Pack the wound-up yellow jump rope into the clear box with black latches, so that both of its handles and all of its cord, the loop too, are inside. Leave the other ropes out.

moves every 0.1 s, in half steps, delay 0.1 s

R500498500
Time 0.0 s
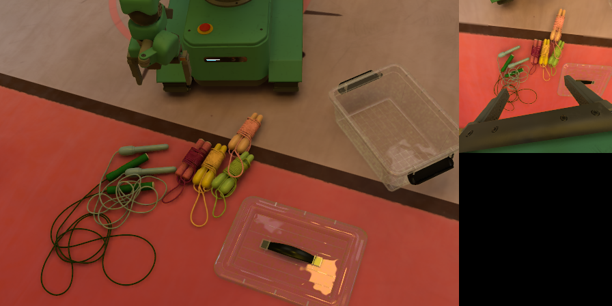C553 R438742483500600499600500491110e442620504

R501502502
R501510502e503512501
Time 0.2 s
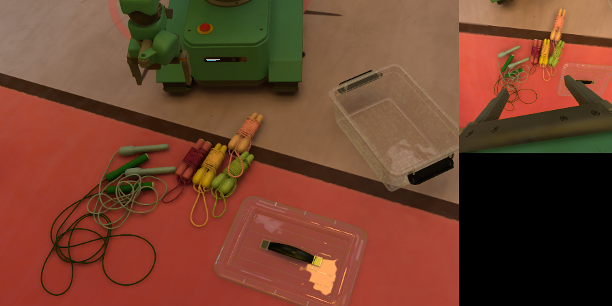C553 R438743483500600499600500491110e442620504

R500516500e500520500
R500512500
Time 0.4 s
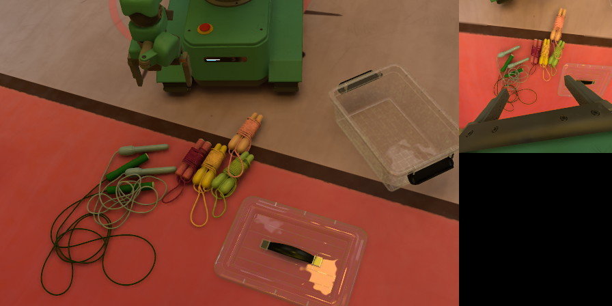C553 R438744483500600499600500491110e443621504

hold
hold
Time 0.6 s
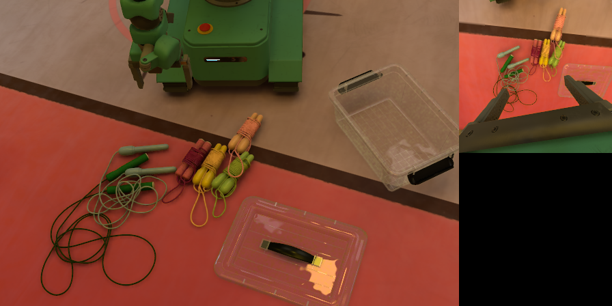C553 R439745483500600499600500491110e443623504

hold
hold
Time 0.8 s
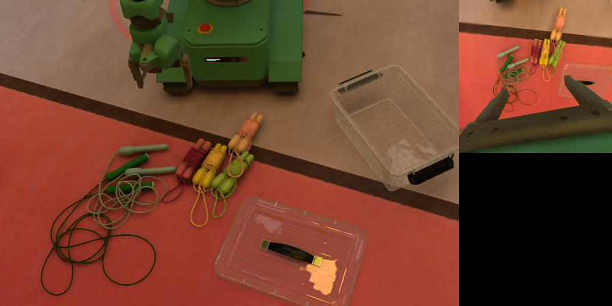C553 R438745483500600499600500491110e443623504

R501506502498496501500
R503516501496490500500
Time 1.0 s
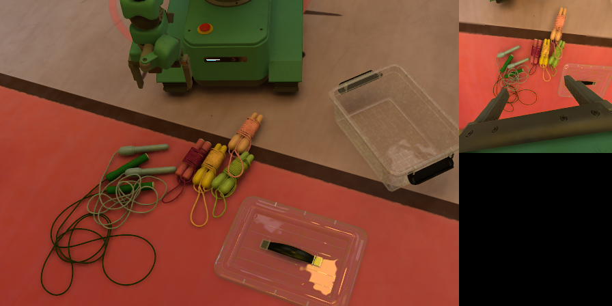C553 R439746483500600499600500491110e443623504

R506532500494484500500
R508546499490476502500
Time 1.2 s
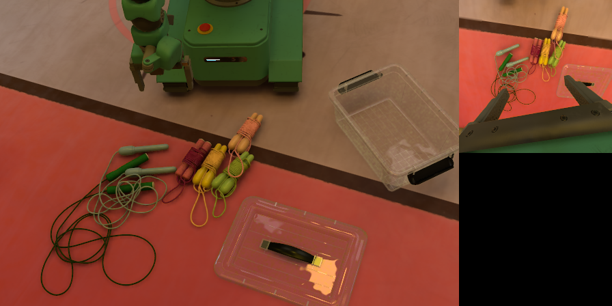C553 R439748483500600497600500496110e442625504

R510558498487470501500
R511562495486468502500
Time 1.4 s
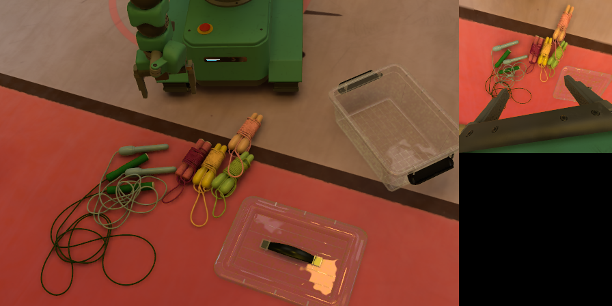C553 R440754483499600494600501506110e443629503

R512566493486466502500
R514568496486466502500
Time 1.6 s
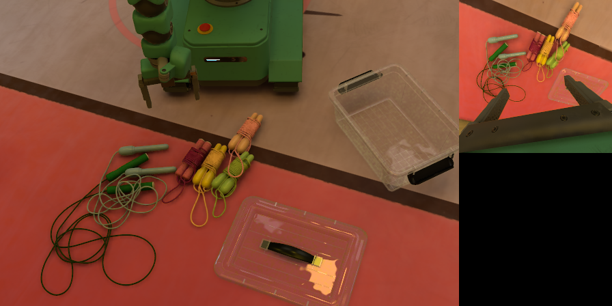C553 R441762483500599489598502518110e442636503

R514568496484468504500
R514570496484468504500
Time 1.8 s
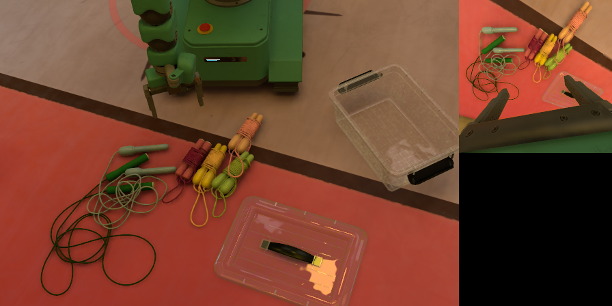C553 R443770482501599484595504530110e442643502

R516574498485468506500
R517572493485470506500
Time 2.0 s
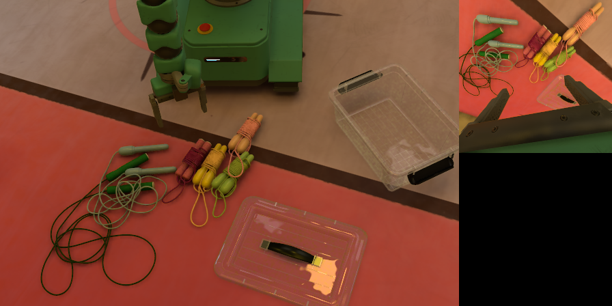C553 R444778482501598479591508541110e443652502

R518574497484472509500
R519572494483472511500
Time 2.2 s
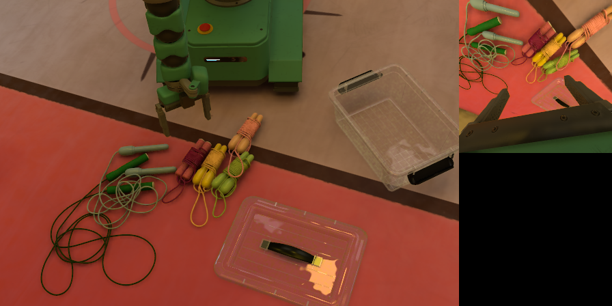C553 R446786481500597475586512550110e446660501

R523572497484474513500
R521570498485478515500
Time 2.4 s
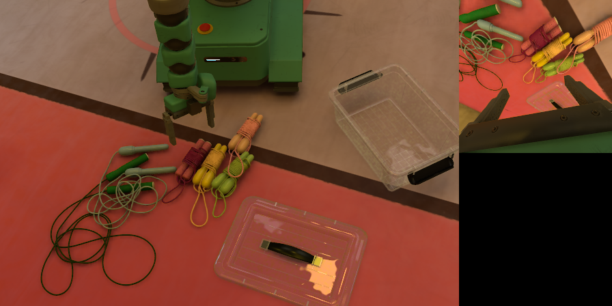C553 R449795481499595470579520558110e449669501

R514566498488476518500
R509560496490472517500
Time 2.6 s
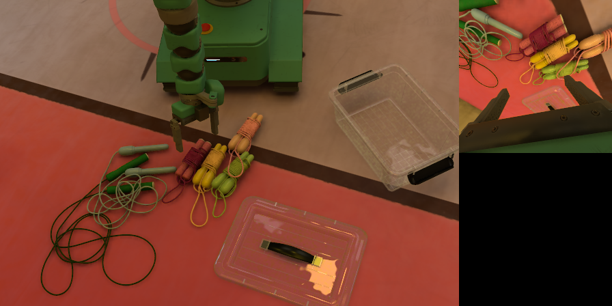C553 R451803481496594465573527563110e452679502

R506556498494470516500
R503552501498470516500
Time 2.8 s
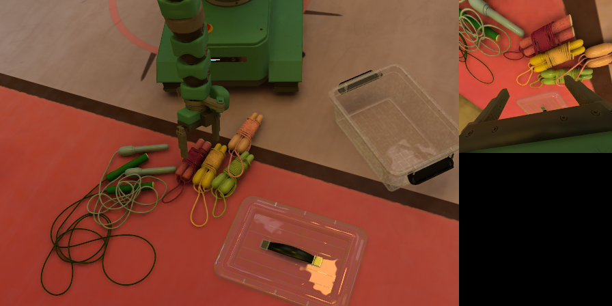C553 R451809480494592462564533569110e454687503

R501546502501470513500
R498538501500472511500
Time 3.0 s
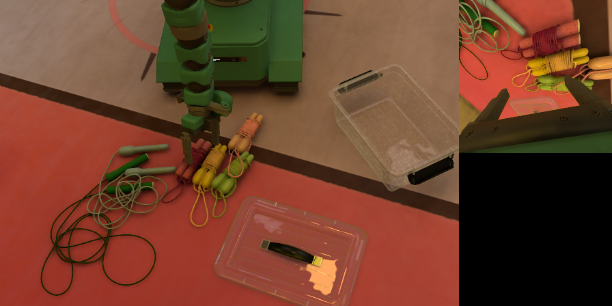C553 R452815481493592461554536576110e456693504

R500526500499480509500
R502516504500488506500
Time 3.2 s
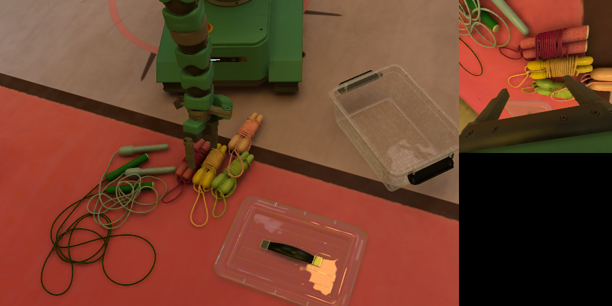C553 R451819480493592461544538581110e455698505

R500506500
hold
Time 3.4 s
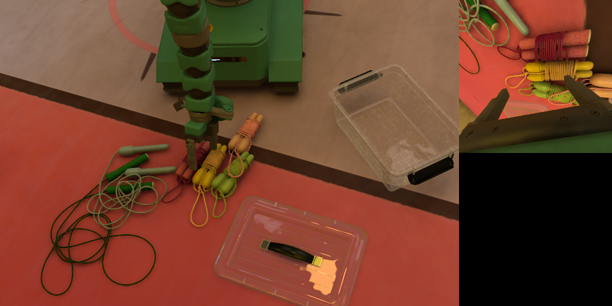C553 R452821480493592461541539583110e456700506

hold
hold
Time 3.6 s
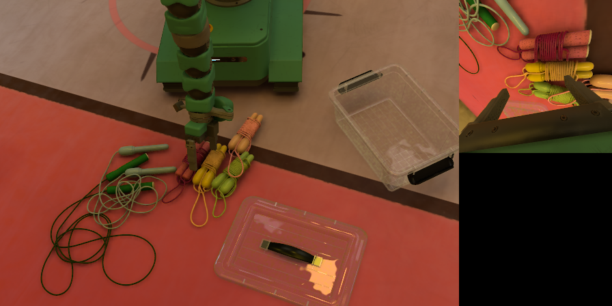C553 R452821480493592461541539583110e456700506

R500496500
hold
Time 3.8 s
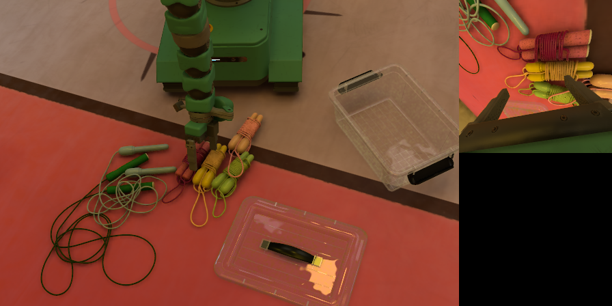C553 R452821480493592461541539583110e456700506

R500494500
hold
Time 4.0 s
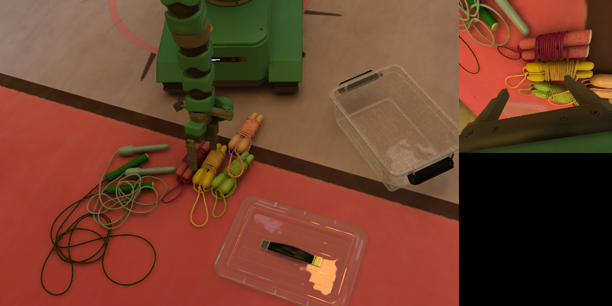C553 R452821480493592461541539583110e456700506

hold
hold
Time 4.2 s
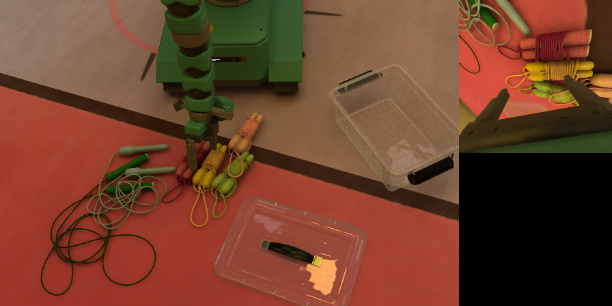C553 R452820480493592460541539583110e456700506

hold
R500504500
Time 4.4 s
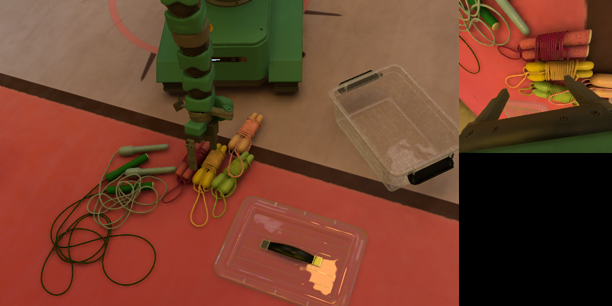C553 R452820480493592460541539583110e456700506

R500506500e503510501
hold
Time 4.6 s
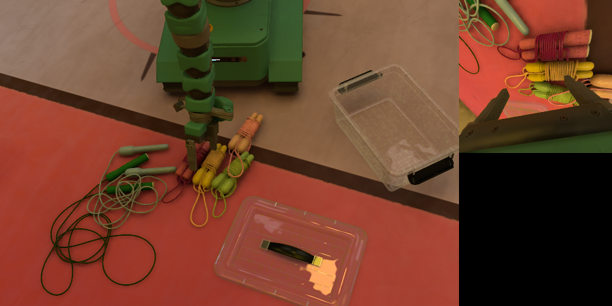C553 R452821480493592461541539583110e456700506

hold
hold
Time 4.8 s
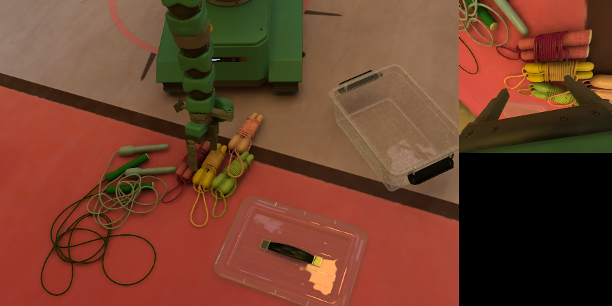C553 R452822480493592461541539583110e456701506

R500498500
hold
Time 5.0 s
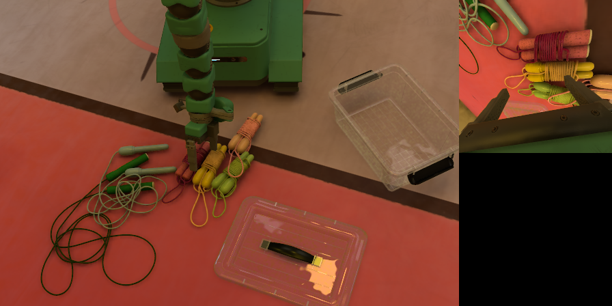C553 R452822480493592461541539583110e456701506

R499498498
R498502490497500499500
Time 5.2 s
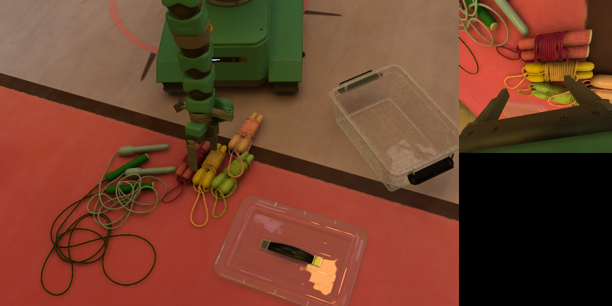C553 R452822480493592461541539583110e456701506

R498510484496502500500
R499520487
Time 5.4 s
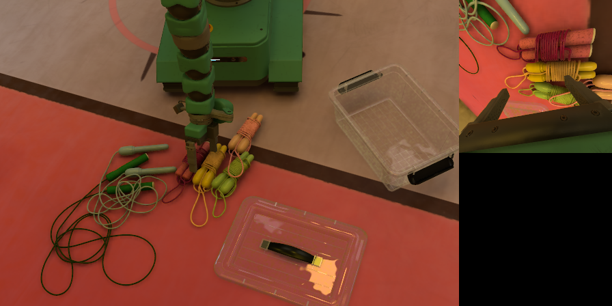C553 R451822479493591460541540582110e456702506

R500524496
R500524506
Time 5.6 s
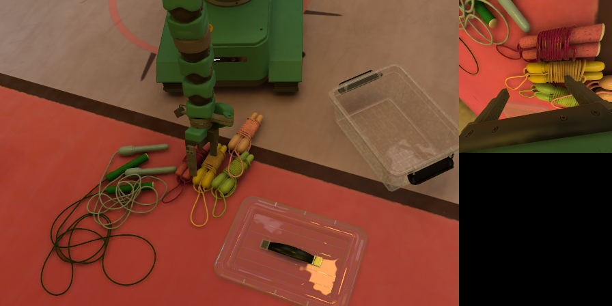C553 R451825477493591459542540581110e457704506

R503520512502500499500
R505510517504500498500
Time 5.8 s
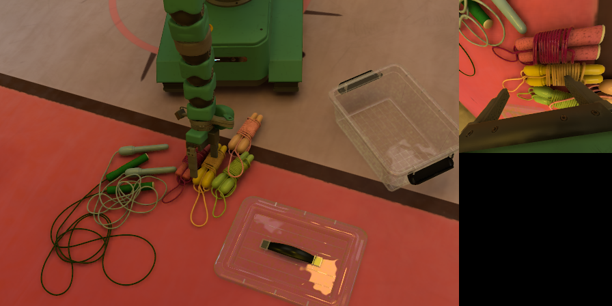C553 R451828478493591459542540582109e457707507

R508504525504500498500
R508504525504500500500
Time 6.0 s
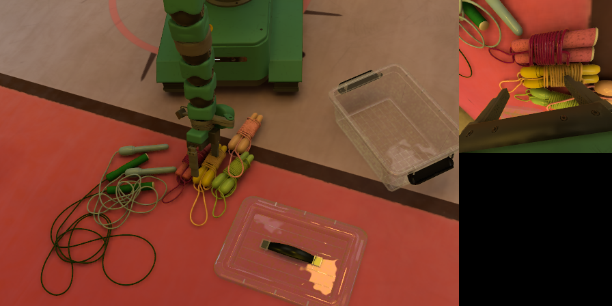C553 R452828480493592461542538582109e457708507

R507504523
hold
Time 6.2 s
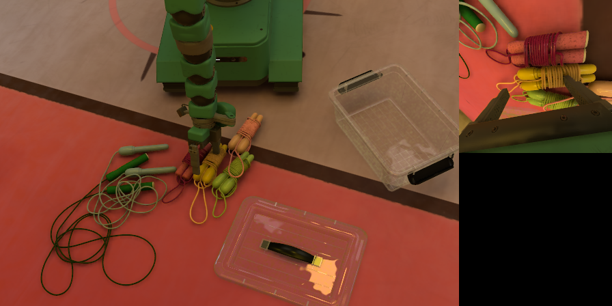C553 R453829482493592462542537583109e457708508

R502502510
hold
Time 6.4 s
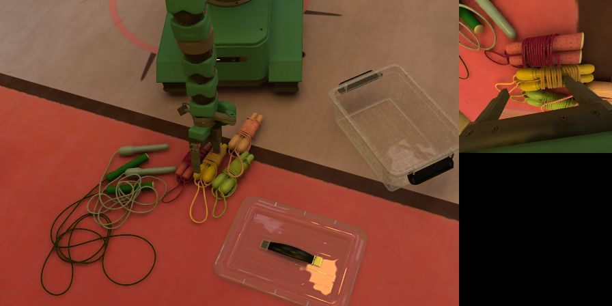C553 R453829483493592462542537583109e458708508

hold
hold
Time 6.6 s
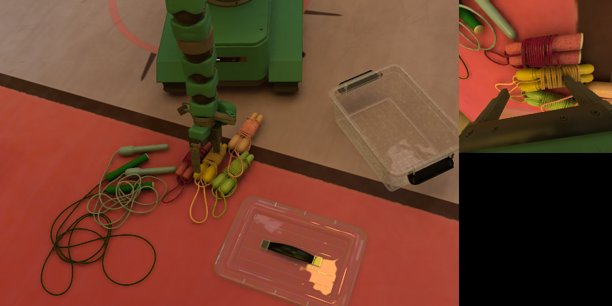C553 R453829483493592462542537583109e458708508

R505504513502500499500
R509504522504500498500
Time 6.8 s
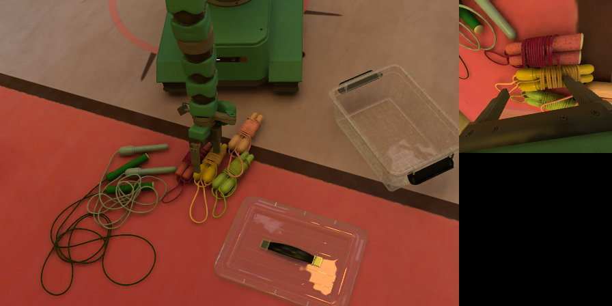C553 R453829483493592462542537583109e458708508

R512504528506500498500
R510504530
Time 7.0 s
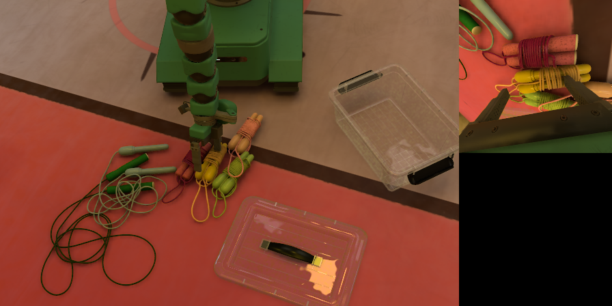C553 R454829485494593463542536583109e458708508

R507502521504500498500
R505502511
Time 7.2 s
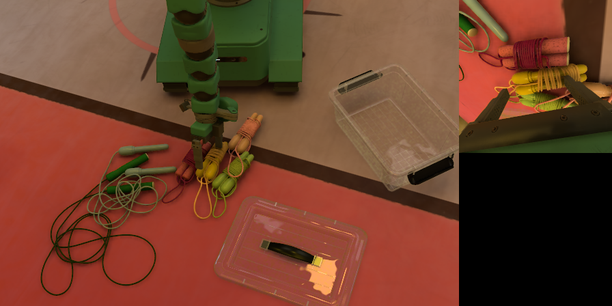C553 R455829488494593464542535584109e458708508

hold
hold
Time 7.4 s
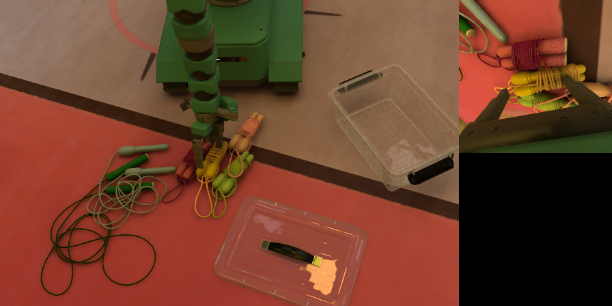C553 R455829488494594465543534584109e458708509

hold
hold
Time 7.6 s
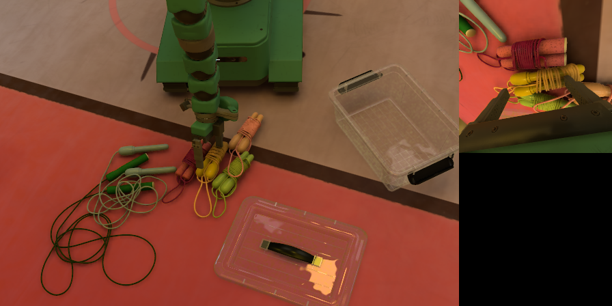C553 R455829488494594465543534584109e458708509

hold
hold
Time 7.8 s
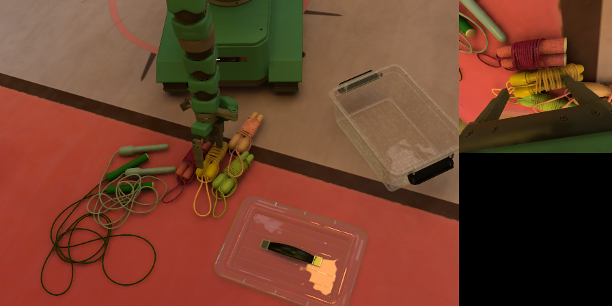C553 R455829488494594465543534584109e458708509

hold
hold
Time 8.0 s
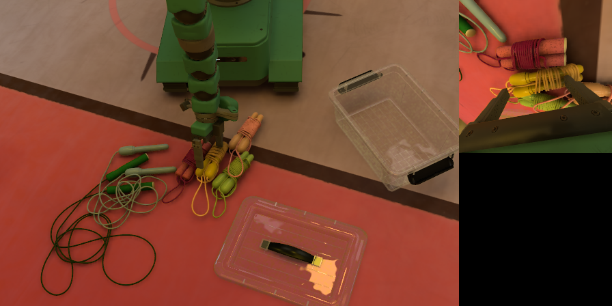C553 R455829488494594465543534584109e458708509

hold
hold
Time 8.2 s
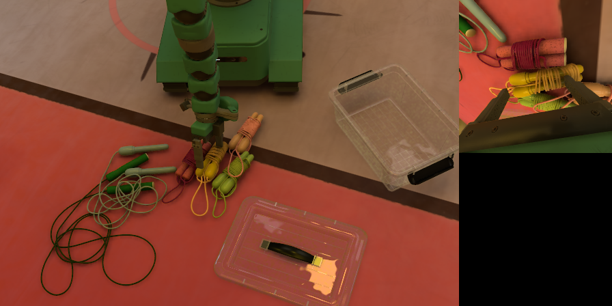C553 R455829488494594465543534584109e458708508

hold
hold
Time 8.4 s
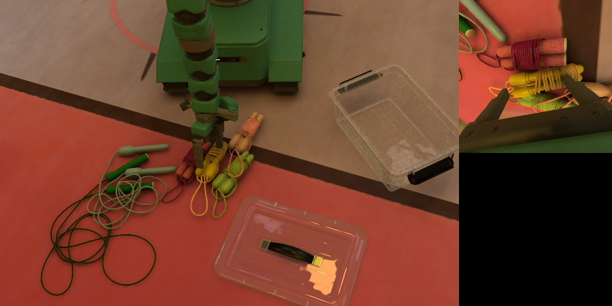C553 R455829488494594465543534584109e458708508

hold
hold
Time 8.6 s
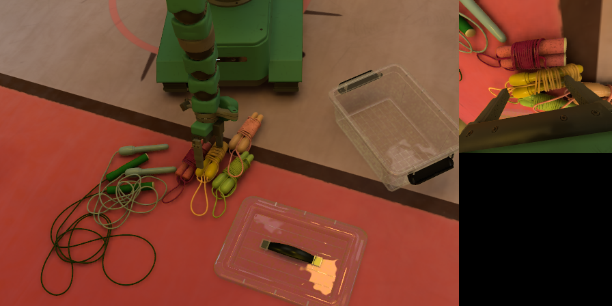C553 R455829488494594465543534584109e458708509

R502494504
R502486504500500500460
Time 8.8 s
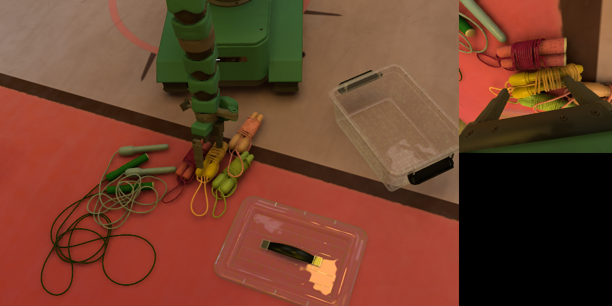C553 R455829488494594465543534584109e458708509

R502478504502498499460
R503476507504498500460
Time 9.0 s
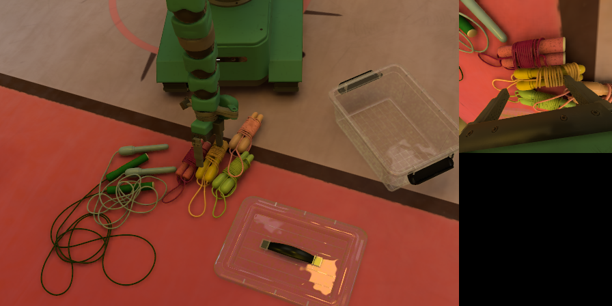C553 R455828489495594465542534584099e458706508

R510484524514496498467
R518498542525492498500
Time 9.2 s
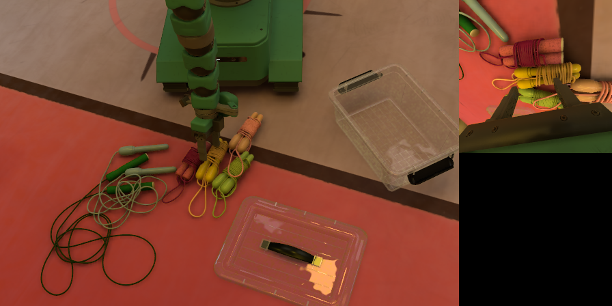C553 R456826490495595468542531585069e458704508

R521504550530490498500
R522504552530492498500
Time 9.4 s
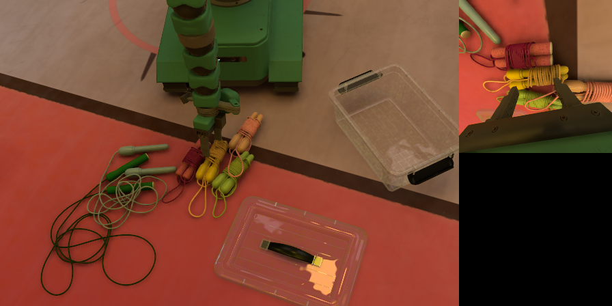C553 R458826495497597478539522590069e459702506

R515502537523494497500
R509502522514496498500
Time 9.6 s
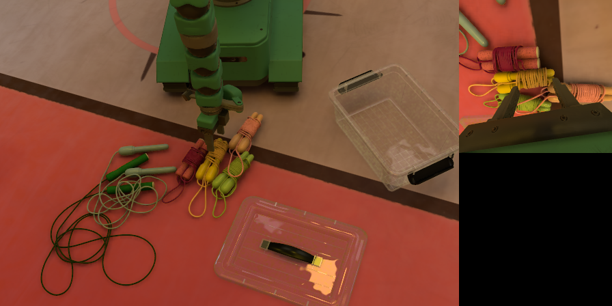C553 R460827500498599487536513592051e461701506

R505500511
hold
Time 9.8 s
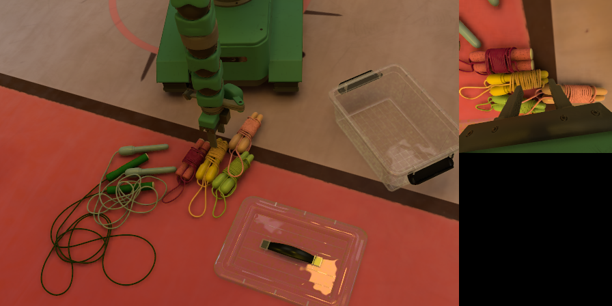C553 R461827502499600492535508593050e461702505

hold
hold
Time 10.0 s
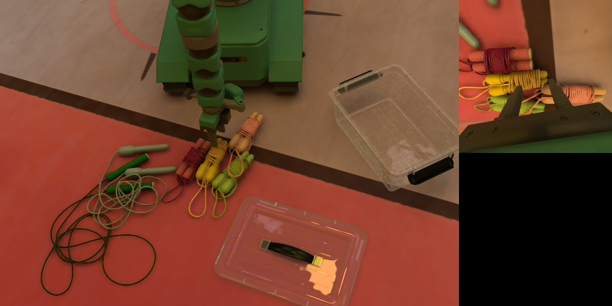C553 R461827502499600492535508593050e462702505

hold
hold
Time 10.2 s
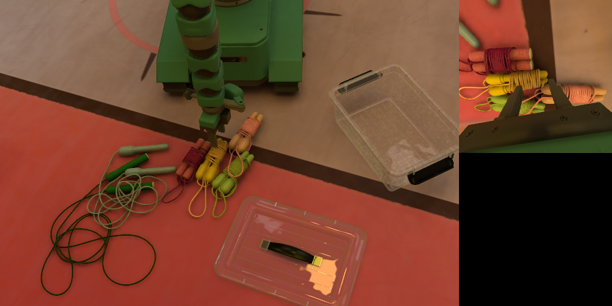C553 R461827502499600492535508593050e462702505

hold
hold
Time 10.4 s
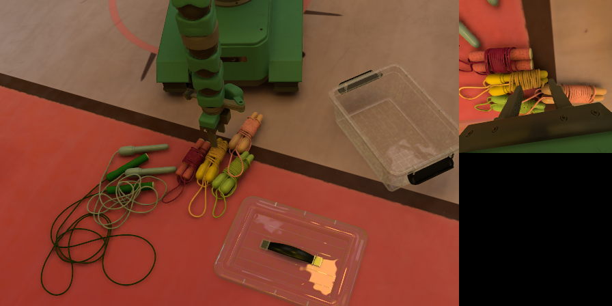C553 R461827502499600492535508593050e462701505

R499498498
hold
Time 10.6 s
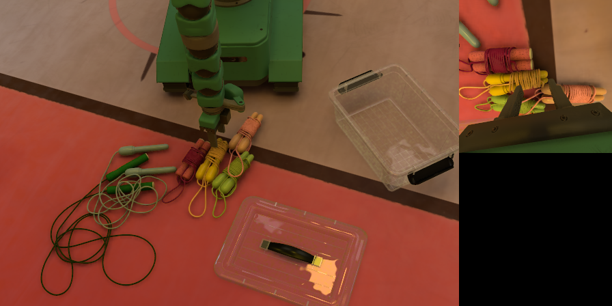C553 R461827502499600492535508593050e462701505

hold
hold
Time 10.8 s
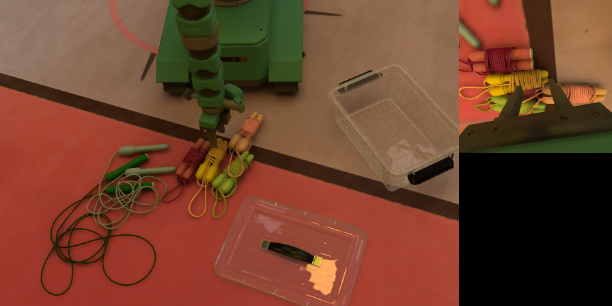C553 R461827502499600492535508593050e462702505

R500506494
R500516489
